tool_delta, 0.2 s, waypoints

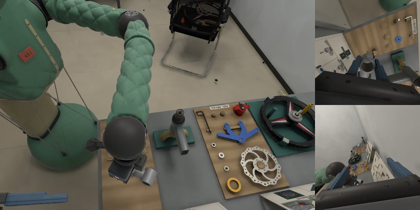R -121 324 -2, 97 23 11, 8 16 -98, 110. L -51 570 186, -2 100 2, 38 -1 92, 39. Base. Camera 772, 4 81 59, 100 -5 0

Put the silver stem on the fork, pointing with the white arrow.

R500500500500500500500 L491533490501501468462 B500500500
